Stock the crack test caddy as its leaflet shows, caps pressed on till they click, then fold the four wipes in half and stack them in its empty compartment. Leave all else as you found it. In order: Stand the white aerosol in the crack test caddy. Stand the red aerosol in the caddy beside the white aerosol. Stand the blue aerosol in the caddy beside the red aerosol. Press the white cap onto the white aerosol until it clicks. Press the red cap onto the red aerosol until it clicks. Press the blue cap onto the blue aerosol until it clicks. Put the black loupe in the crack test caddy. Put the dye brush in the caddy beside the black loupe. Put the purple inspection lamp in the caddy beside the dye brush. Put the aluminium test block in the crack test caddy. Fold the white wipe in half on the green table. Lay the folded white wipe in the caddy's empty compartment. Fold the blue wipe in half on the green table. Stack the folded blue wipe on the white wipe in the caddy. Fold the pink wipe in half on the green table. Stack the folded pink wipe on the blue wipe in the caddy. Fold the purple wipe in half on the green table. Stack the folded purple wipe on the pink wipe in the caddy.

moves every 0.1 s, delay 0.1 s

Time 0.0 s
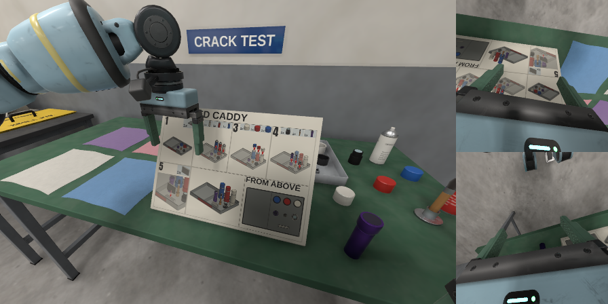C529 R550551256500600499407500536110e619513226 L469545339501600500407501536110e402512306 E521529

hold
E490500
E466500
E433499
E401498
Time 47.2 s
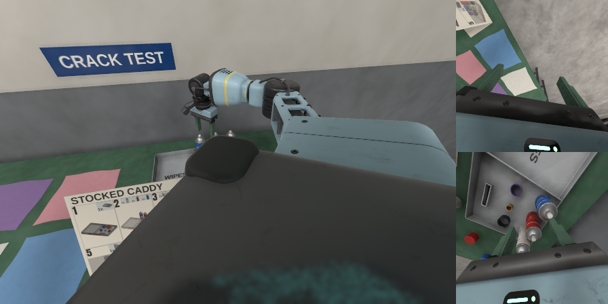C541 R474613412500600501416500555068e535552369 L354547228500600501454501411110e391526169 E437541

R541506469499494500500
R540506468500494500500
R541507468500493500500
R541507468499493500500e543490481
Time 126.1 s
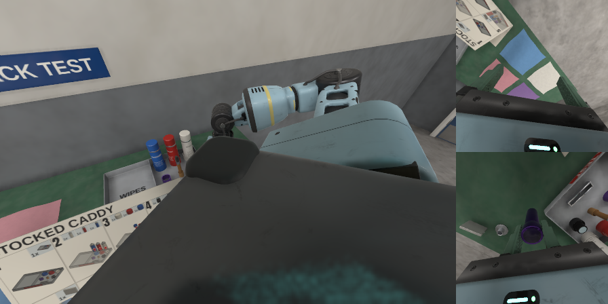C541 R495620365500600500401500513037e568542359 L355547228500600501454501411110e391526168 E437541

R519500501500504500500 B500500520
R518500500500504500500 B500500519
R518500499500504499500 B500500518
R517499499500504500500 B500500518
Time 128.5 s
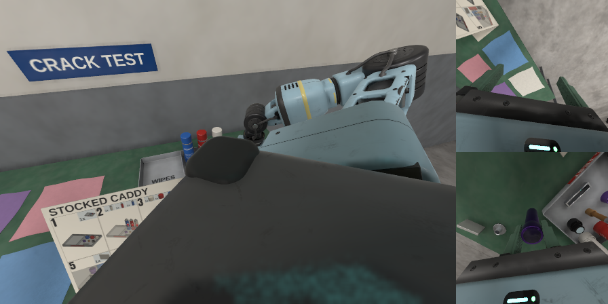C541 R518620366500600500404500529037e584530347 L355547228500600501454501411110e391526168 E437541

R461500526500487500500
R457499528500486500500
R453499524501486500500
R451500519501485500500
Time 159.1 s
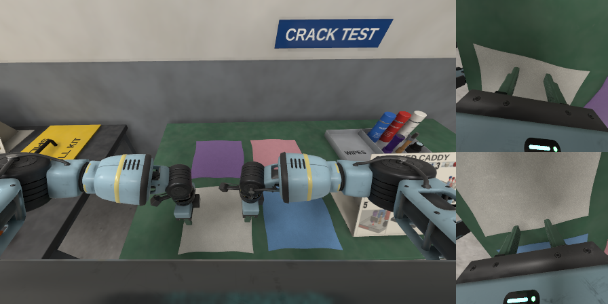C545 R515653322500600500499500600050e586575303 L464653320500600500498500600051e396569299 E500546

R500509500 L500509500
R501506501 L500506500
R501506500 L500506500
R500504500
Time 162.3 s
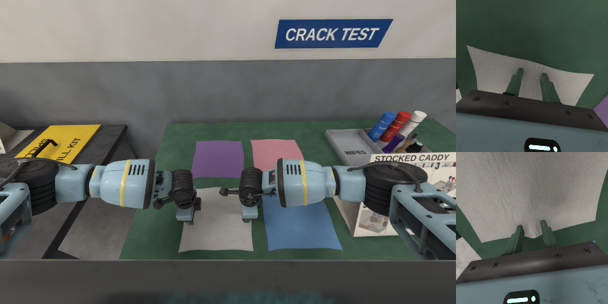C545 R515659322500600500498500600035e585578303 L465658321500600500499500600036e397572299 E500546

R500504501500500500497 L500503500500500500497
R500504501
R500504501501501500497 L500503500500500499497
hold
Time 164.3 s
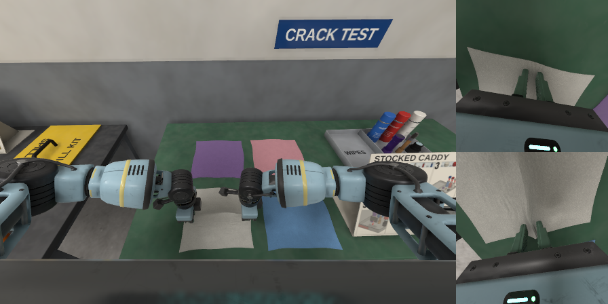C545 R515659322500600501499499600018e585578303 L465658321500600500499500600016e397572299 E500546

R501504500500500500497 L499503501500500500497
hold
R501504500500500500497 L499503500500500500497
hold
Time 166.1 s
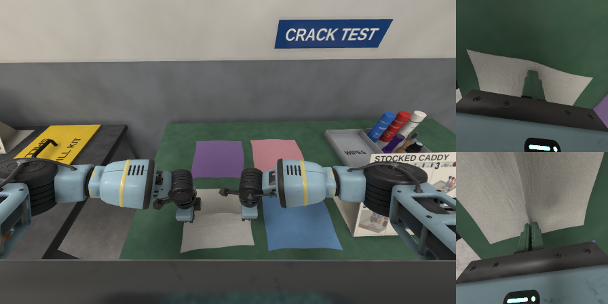C545 R515659322500600501499499600003e585578303 L465658321500600500498500600000e397572299 E500546

L500494501500500500540
L500497500500500500540
L500499500500500500527
L500500500
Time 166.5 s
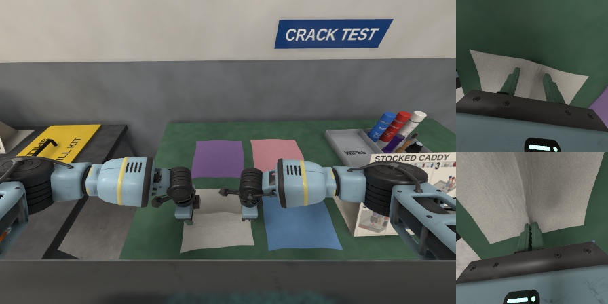C545 R515659322500600501499499600003e585578303 L464656321500600500498500600055e396571299 E500546

L500500500500500500525
L500501500
L500503500
L500505500
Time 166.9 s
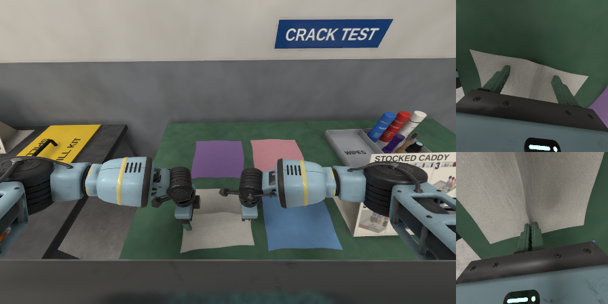C545 R515659322500600501499499600003e585578303 L464656321500600500498500600085e396571299 E500546

L500506500
L500506500
L501505500
L501504501
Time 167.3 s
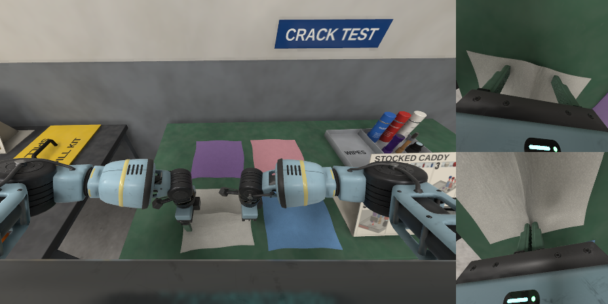C545 R515659322500600501499499600003e585578303 L464658321500600500498500600085e397572299 E500546

L500504501
L500505501
hold
R501504500499500500500
hold
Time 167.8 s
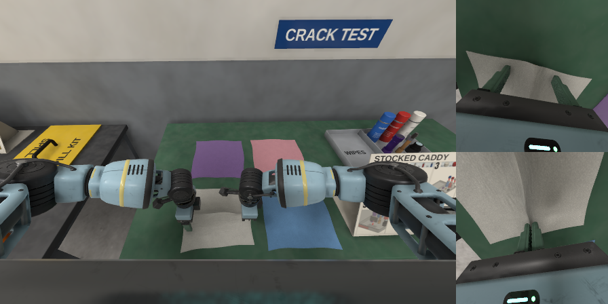C545 R515659322500600501499499600003e585578303 L464658321500600500498500600085e397572299 E500546

hold
L500505501500500500497
hold
hold
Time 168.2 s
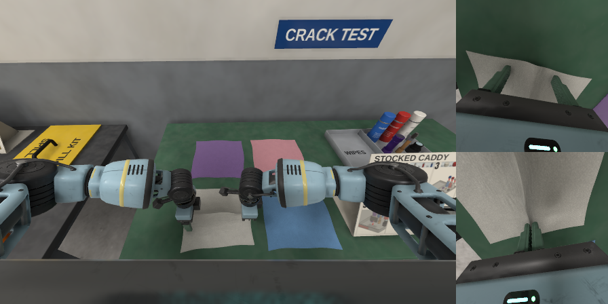C545 R515659322500600500499500600003e585578303 L464658321500600500498500600084e397572299 E500546

L500505500500500500497
hold
L500505500500500500497
hold
L500505500500500500497
hold
L500505500500500500497
hold
L500505501500500500490
L500505501500500500490
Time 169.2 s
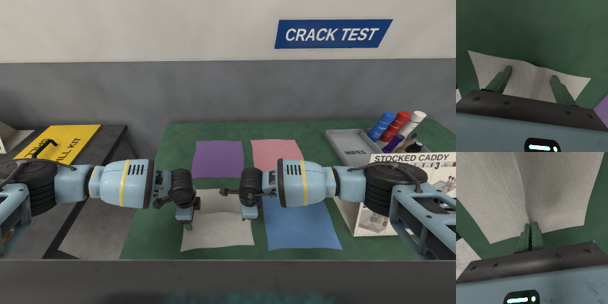C545 R515659322500600500499500600003e585578303 L464658321500600500498500600073e397572299 E500546

L500505500500500500490
L500505500500500500490
L499505500500500500490
L499505500500500500490
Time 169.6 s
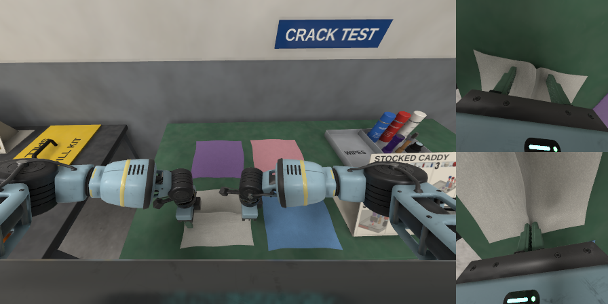C545 R515659322500600500499500600003e585578303 L465658321500600500498500600056e397572299 E500546

L499505500500500500490
L499504500500500500490
R501503500 L499504500500500500490
L499503501500500500490
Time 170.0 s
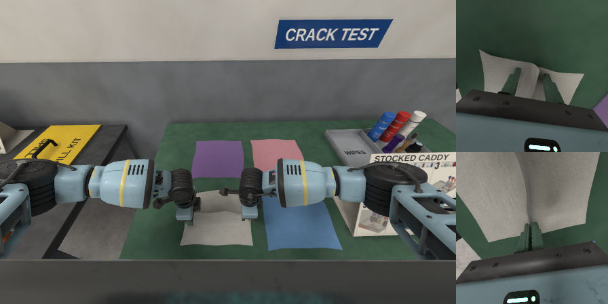C545 R515659322500600500499500600003e585578303 L465658321500600500498500600039e397572299 E500546

L499503500500500500490
L499503500500500500490
L499503500500500500490
L499503500500500500490
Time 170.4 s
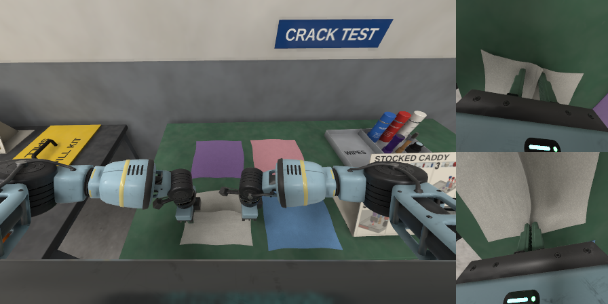C545 R515659322500600500499500600003e585578303 L465658321501600500499500600021e397572299 E500546

L499503501500500501490
L499503501500500501491
L499504501500500500494
L499503501500500500494
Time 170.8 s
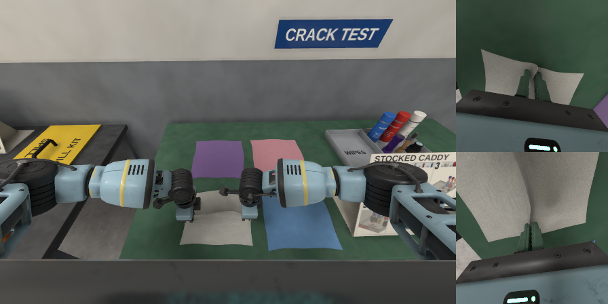C545 R515659322500600500499500600003e585578303 L465658321500600500499500600005e397572299 E500546

hold
R501502500
R501497500 L499497499
R501490500 L499490499
R500480500 L500480500
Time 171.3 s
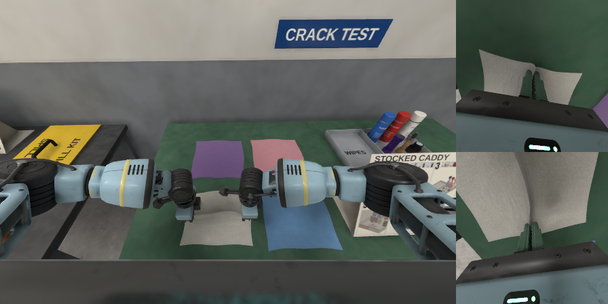C545 R515658322500600500499500600003e585578302 L464658321500600500499500600003e397572298 E500546

R500474499 L500474500
R500471499 L500471500e495482502
R500470499 L500470500e495481502
R500470500 L500470500e495483502
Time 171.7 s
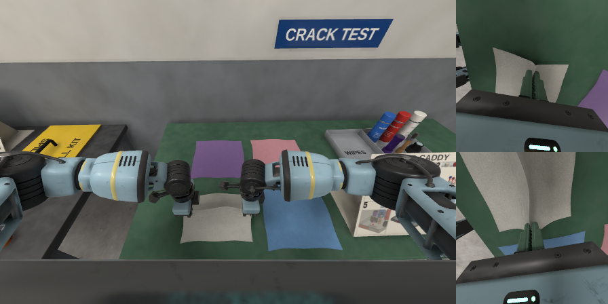C545 R515649322500600500499500600003e588573304 L464649321500600500499500600003e395566299 E500546

R500471500 L500471500
R500471500 L500471500
R500470500 L500469500
R499471499 L500470500
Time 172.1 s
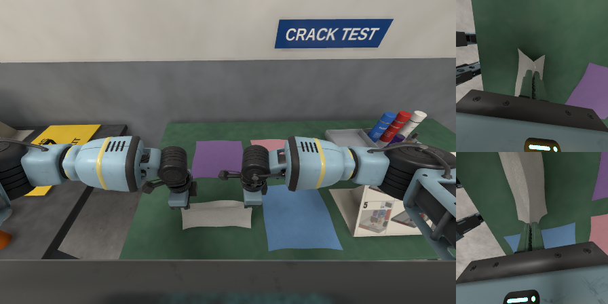C545 R515634322500600500499500600003e590566305 L464634321500600500499500600003e392559300 E500546

R500472499 L500472500
R500477500 L500477500
R500484500 L500484500
R500492500 L500492500
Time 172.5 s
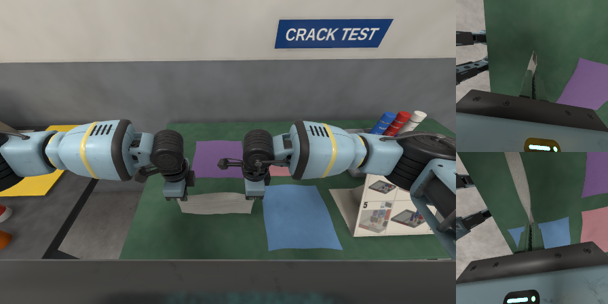C545 R515622322500600500499500600003e590560306 L464621321500600500499500600003e391553300 E500546

L500497500
R500500500
hold
hold
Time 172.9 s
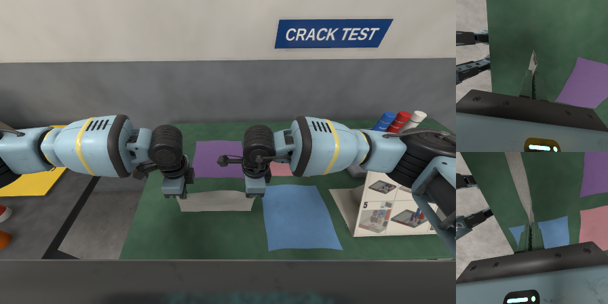C545 R515620321500600500499500600003e591559306 L464619321500600500499500600003e391552300 E500546

hold
hold
hold
hold
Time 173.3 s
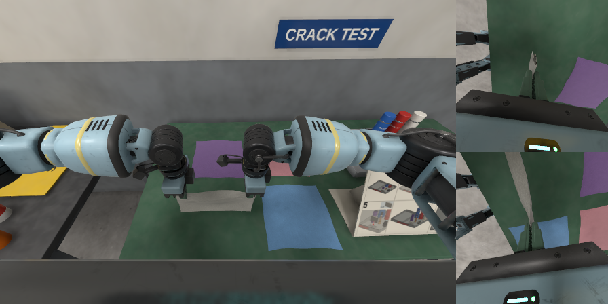C545 R515620322500600500499500600003e591559306 L464619321500600500499500600003e391552300 E500546

hold
hold
hold
hold
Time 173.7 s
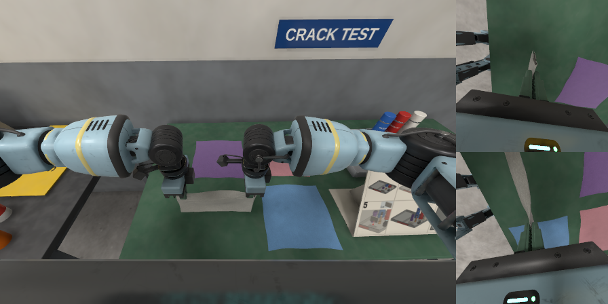C545 R515620322500600500499500600003e590559306 L464619321500600500499500600003e391552300 E500546

hold
hold
hold
hold
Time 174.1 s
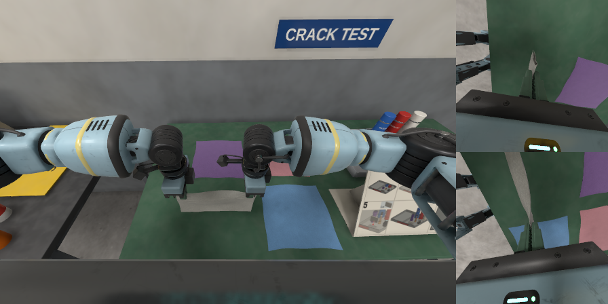C545 R515620322500600500499500600003e590559306 L464619321500600500499500600003e391552300 E500546

hold
R500505506502500500500 L500504506501499500500
R500509512503500500500 L500509512503499500500
R500514518505500500500 L500515518505500500500e503503502
R500517521506500500500 L500518521507501500500
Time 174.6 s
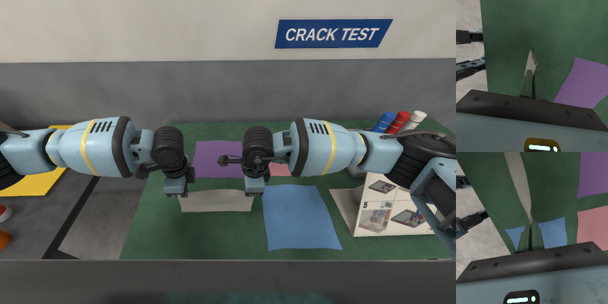C545 R515623325500600503499497600003e590560306 L464622324500600503498497600003e391553300 E500546

R500519514507500501500 L500519515508500500500
R500519504508500501500 L500519504508500500500
R500517494508500500500 L500517494508500500500
R499514488507500500500 L500514488507500500500
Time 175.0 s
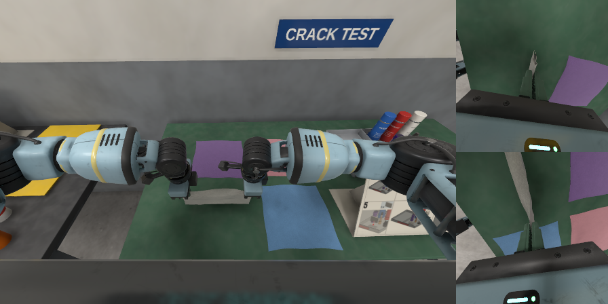C545 R515631329499599514499486599003e590563306 L464630329500599514498486599003e392556300 E500546

R500513485507500500500 L500513485506500500500
R500513485507500500500 L500513485506500500500
R500513485506500500500 L500513485506500500500
R500513485506500500500e500507498 L500513485507500500500
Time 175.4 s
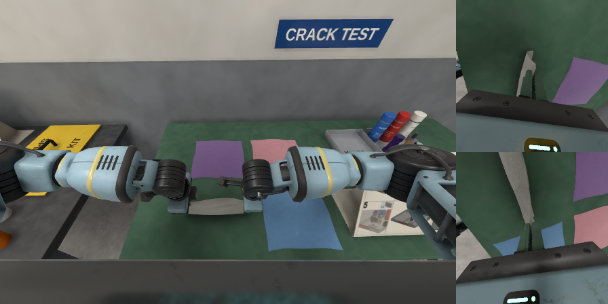C545 R515637323499597524499476597003e591567304 L464636323500597523498477597003e391561298 E500546

R501513485506500500500 L500513485507500500500
R500513485506500500500 L500513485506500500500
R500513485506500500500 L501512485506500500500
R500513485506500500500 L501512484506500500500
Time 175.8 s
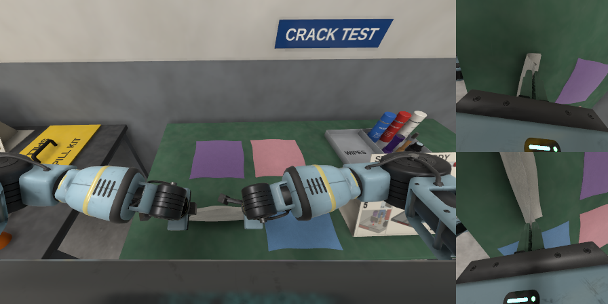C545 R515642317499594533499467594003e591571303 L464641316500595533498467594003e391566297 E500546

R500513484506500500500 L500513485506500500500
R500513485506500500500 L500513485506500500500
R500513485506500500500 L500512485506500500500e504513497
R501513485507500500500 L501512484506500500500e505513497
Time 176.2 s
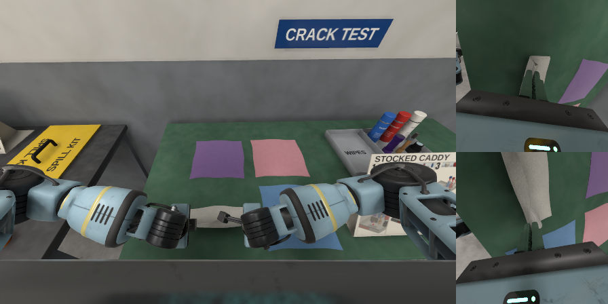C545 R515648310499591541499459591003e589577301 L465647309500591541498459591003e391572295 E500546

R500512485507500500500 L501513485507500500500
R500512485506500500500 L500512485507500500500
R500511487505500500500 L499511487505500500500
R500509490504500500500 L500509490504500500500
